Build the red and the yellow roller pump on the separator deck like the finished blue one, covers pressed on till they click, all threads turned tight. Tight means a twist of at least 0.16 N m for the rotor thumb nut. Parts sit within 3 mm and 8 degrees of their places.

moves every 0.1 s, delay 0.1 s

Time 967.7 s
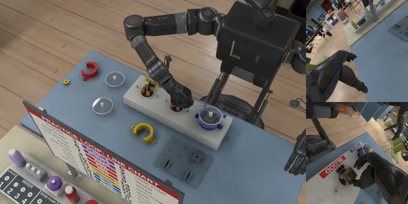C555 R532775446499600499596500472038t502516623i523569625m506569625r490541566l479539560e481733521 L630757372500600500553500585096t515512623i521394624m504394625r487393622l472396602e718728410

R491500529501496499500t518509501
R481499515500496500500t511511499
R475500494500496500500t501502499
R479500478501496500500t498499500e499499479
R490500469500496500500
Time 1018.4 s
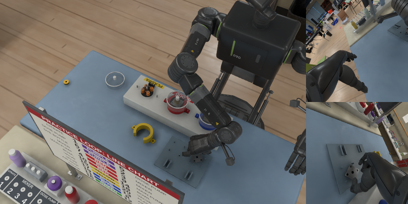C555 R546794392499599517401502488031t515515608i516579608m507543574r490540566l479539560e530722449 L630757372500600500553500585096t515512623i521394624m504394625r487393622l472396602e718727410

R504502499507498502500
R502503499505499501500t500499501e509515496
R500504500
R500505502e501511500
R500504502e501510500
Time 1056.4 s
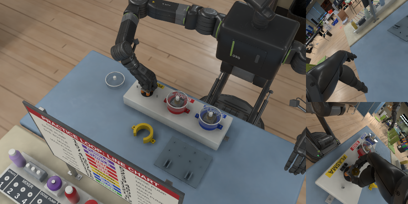C555 R494775469500600500592500461031t515523625i523568625m506569625r490540566l479539559e485724550 L630757372500600500553500585096t515512623i521394624m504394625r487393622l472396602e718727410

Rt500506499i500496500m500495500
Rt500506500i500495500m500495500
Rt500506500i500495500m500495500
Rt500504500m500499500
R501500501499504500500t500508498i500496499m500496499r500500499
R501500501499512500500t501517494i499492497m499491496r500500497l500500497
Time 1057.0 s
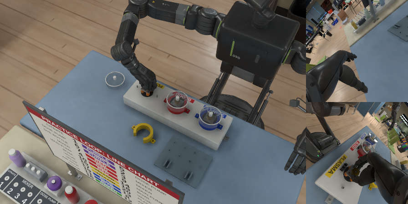C555 R494775469500600500592500461023t515528625i523565626m506566626r490540566l479539559e485724550 L630757372500600500553500585096t515512623i521394624m504394625r487393622l472396602e718727410

R500500501500524500500t503525491i498488496m499488495
R500500500500537500500r500500497
R501500500500545500500t504524491i498488496m500488495r500500497l501501498
R501500500500548500500t504524491r500500497l501501498
R500500500500548500500i498488496r500500497l501501498
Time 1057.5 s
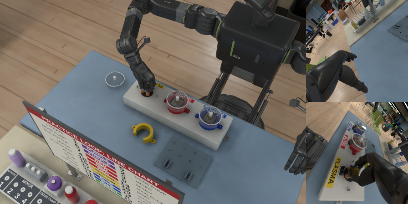C555 R494775470500600500563500422019t514530624i524564625m506564625r490540562l479540556e489726562 L630757372500600500553500585096t515512623i521394624m504394625r487393622l472396602e718727410

R500500500499547500500r500500497l500500498
R500500500499546500500
R500500500500545500500t504524491r500501497l500500498e504503507
R500500500500545500500
R500500500500546500500t510524491l500501498
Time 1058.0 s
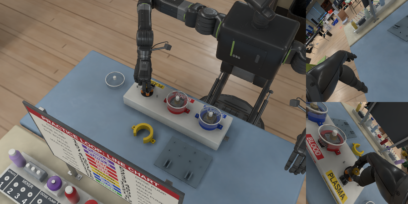C555 R494775470500600500485500401018t510530624i524564625m506564625r490540558l479540553e495728572 L630757372500600500553500585096t515512623i521394624m504394625r487393622l472396602e718727410

R500499500500544500500
R500499500500530500500t516524492r499501499
hold
Rt516523492i498488497m499489496r499502499l500501500
hold
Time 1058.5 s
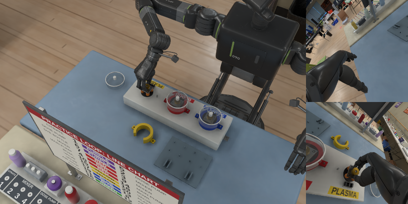C555 R494775470500600499434499425016t508532623i524563625m506563624r490541556l478541551e492728566 L630757372500600500553500585096t515512623i521394624m504394625r487393622l472396602e718728410

Rt517523492i497487496
Rt509512497i498494498m500495498
R502499499t499500500i500500499m501501500r500499500l500499500
Rt499500500i500501500m501502500
Rt500499500i500502500m500502500
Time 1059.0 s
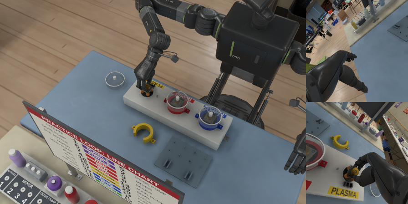C555 R494775470500600499434499425018t508531623i524564625m506563625r490542556l478542551e492728566 L630757372500600500553500585096t515512623i521394624m504394625r487393622l472396602e718728410

R501498500t501498500i500502500m500502500
Rt501498500i500503500m500502500
R500494498500501500500t504490500i500508500m500509500r500499502l501500501
R500486495500503500500t505486500i500513500m500514500r500499506l501498505
R498486483500511500500t505482501i500517500m500517500l500499504
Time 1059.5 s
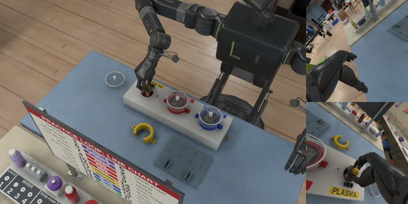C555 R494774469500600500433500426027t509526623i524568625m506568625r490541556l478541551e491728565 L630757372500600500553500585096t515512623i521394624m504394625r487393622l472396602e718728410

R497497465500521500500t504482501i500518500m500518500l500499503
R495508449500530500500t502482500i499518500m500518500r500500502l500500502
R495513441501534500500t501482500i499518500m500518500r500500502
R495514440500536500500t501486499i499510500m500513500r500500502l501500502e492498401
R495516440500536501500i500506499r500500502e503501405
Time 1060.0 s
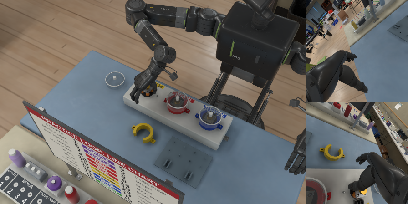C555 R492774450500600500410500456084t514498625i524597626m506596625r490540563l478540557e481726533 L630757372500600500553500585096t515512623i521394624m504394625r487393622l472396602e718728410

R495519445500534501500m500503500r500500502l501500502e511506417
R497524453500529500500r500500502e516513431
R497525466500522501500i500501500e516514451
R498522478499514501500
R498515489499508501500
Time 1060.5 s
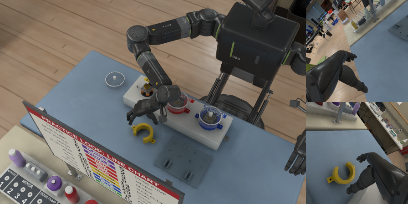C555 R490785424500600501400500510096t515490624i524604625m506604625r490540566l479540559e486729495 L630757372500600500553500585096t515512623i521394624m504394625r487393622l472396602e718728410

R499507496
hold
hold
hold
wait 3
R500505500500501499500
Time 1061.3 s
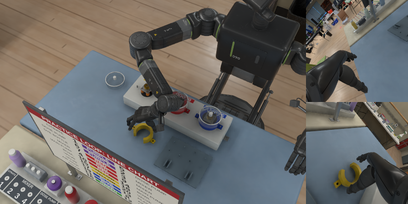C555 R490789421499600500401500517096t515490624i524604625m506604625r490540566l479540559e488732490 L630757372500600500553500585096t515512623i521394624m504394625r487393622l472396602e718727410

R501511499
R501514499500501500500
R501511500
R500507500
R500502501
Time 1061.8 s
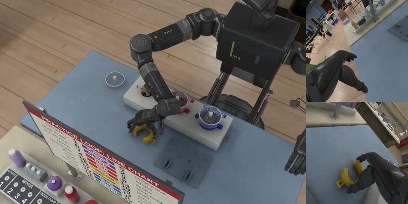C555 R490794420500600500402500518096t515490624i524604625m506604625r490540566l479540559e488734489 L630757372500600500553500585096t515512623i521394624m504394625r487393622l472396602e718727410

hold
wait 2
Rt500508501i500494501m500495500
hold
Ri500495500m500495500
Rt500499500i500497499m500495500
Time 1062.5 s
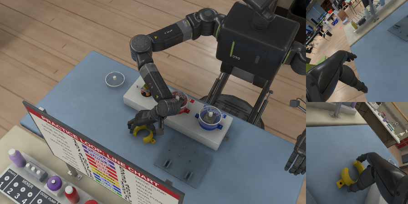C555 R490795420500600500402500518088t515496624i524599626m506600625r490540566l479540559e489735489 L630757372500600500553500585096t515512623i521394624m504394625r487393622l472396602e718727410

Ri500502500m500495500
Rm500495500
Rt500501500i500499500m500499500
Rt500509501i500493500m500497500r500500499
Rt500517502i500490501m500494500r500500497l500500497
Rt500521502i500490501m500490500
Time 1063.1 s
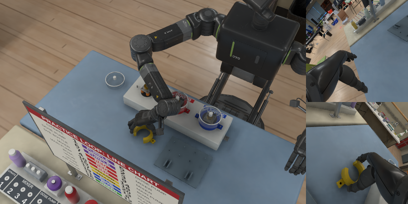C555 R490795420500600500402500518085t515496624i524596626m506595625r490540566l479540559e489735489 L630757372500600500553500585096t515512623i521394624m504394625r487393622l472396602e718727410

Rt500519502r500500497
Rt500519501i499489501m500489500r500500497l501501498
Rt500518501l501501498
Rr500500497l501501498
Rl500500498
R500497501r500501497l500500498
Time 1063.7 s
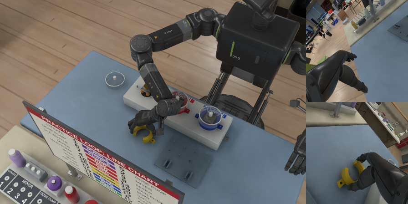C555 R490795420500600500402500518082t515498625i524595626m506595625r490540560l479541554e489735489 L630757372500600500553500585096t515512623i521394624m504394625r487393622l472396602e718727410

R500488502500497500500
R500478505500493500500r500501498l500501498
R500474510500483500500e489483522
R501476516500473500500e486482534
R501477520500466500500t501519501r500501499e485485545
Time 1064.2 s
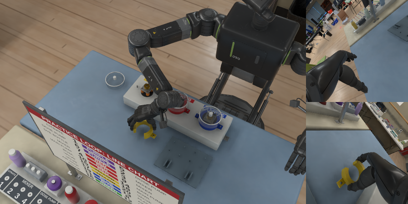C555 R490787422500600500400500501082t515498625i524595626m506595626r490541557l478541551e486731493 L630757372500600500553500585096t515512623i521394624m504394625r487393622l472396602e718728410

R501475521500463499500e487487551
R501475521500462499500e490490554
R501476520500463500500e493492555
R502478521500463500500e497495554
R502481521500462500500e501497551
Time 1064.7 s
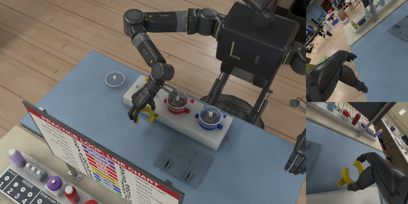C555 R491775433500600500420500439082t515498625i524595626m506595626r490542556l478542551e481725519 L630757372500600500553500585096t515512623i521394624m504394625r487393622l472396602e718728410

R501483520500462499500
R501486521500462499500
R501487521499463499500
R501488520500463500500
R502488520500463500500
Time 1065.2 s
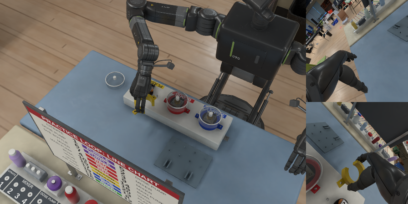C555 R492768443500600500475500403082t515498625i524595626m506595626r490542556l478542551e482724543 L630757372500600500553500585096t515512623i521394624m504394625r487393622l472396602e718728410

R502488520500462500500
R502489521500462499500
R501491520500462499500
R501494521500462500500
R502498520501462500500
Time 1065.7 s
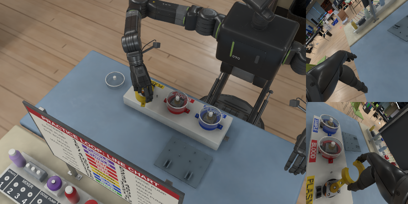C555 R492763453500600499541499409082t516498625i524595626m506595626r490542556l478542551e485725551 L630757372500600500553500585096t515512623i521394624m504394625r487393622l472396602e718728410

R502500520501462500500e497498491
R502501520501461500500e496497487
R502503521501461500500e496498487
R502506520501463500500
R502509519501465500500
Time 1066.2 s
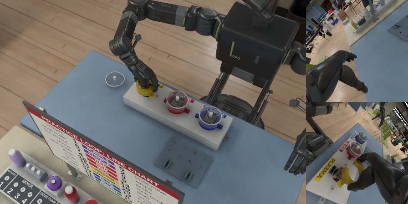C555 R493764464500600499589500455082t516498625i524595626m506595626r490542556l478542551e483725547 L630757372500600500553500585096t515512623i521394624m504394625r487393622l472396602e718728410

R502511517501469500500
R501513513501477500500
R501512508501485500500
R501508505501493500500
hold
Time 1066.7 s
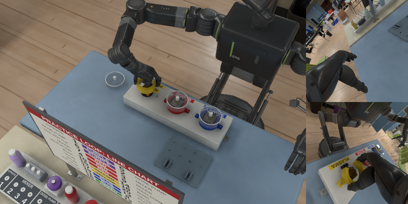C555 R494770470500600500600500496082t516498625i524595626m506595626r490542556l478542551e482727542 L630757372500600500553500585096t515512623i521394624m504394625r487393622l472396602e718728410

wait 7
R501498500
hold
hold
hold
R502499499
R503500498
hold
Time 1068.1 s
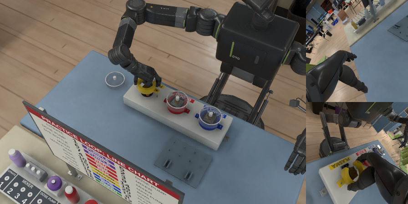C555 R494770470500600500600500496082t516498625i524595626m506595626r490542556l478542551e482727541 L630757372500600500553500585096t515512623i521394624m504394625r487393622l472396602e718728410

hold
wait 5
R501500501
R500502501
R500503501
R500504501499501501500
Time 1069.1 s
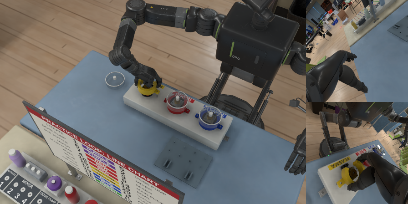C555 R494771469500600500600500496082t516498625i524595626m506595626r490542556l478542551e482727541 L630757372500600500553500585096t515512623i521394624m504394625r487393622l472396602e718728410

R501504501
R501505501500500500500
R500504500
R500504500
R501504501
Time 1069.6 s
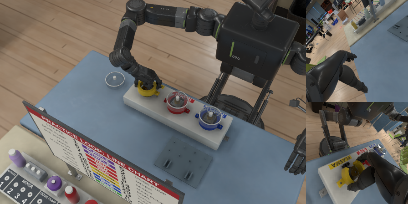C555 R494774469500600500600500495082t516498625i524595626m506595626r490542556l478542551e482728541 L630757372500600500553500585096t515512623i521394624m504394625r487393622l472396602e718728410

R501504501
R501504501
R500504501
R500504501
R501504501
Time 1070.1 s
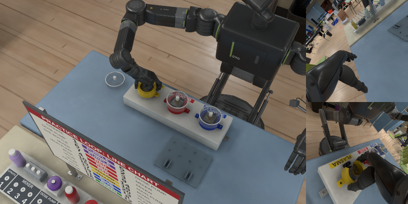C555 R494777469500600500600500495082t516498625i524595626m506595626r490542556l478542551e482728541 L630757372500600500553500585096t515512623i521394624m504394625r487393622l472396602e718728410

R501505500
R501505500
hold
R501500501
hold
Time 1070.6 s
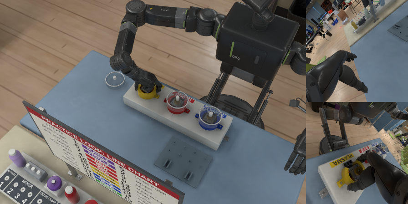C555 R494780469500600500600500495082t516498625i524595626m506595626r490542556l478542551e482729541 L630757372500600500553500585096t515512623i521394624m504394625r487393622l472396602e718728410

hold
Rt500509501i499495501m500495500
Rt500501500i501500500m500500501
R500498501t500499500i500501500m500501500
Rt500499500i500502500m500502500
Rt500498500i500502500
R501497500t500498500i500503500m500503500
R501493500t500497500i500503500m500503500
R501488501i500503500m500504500r500499502l500499502
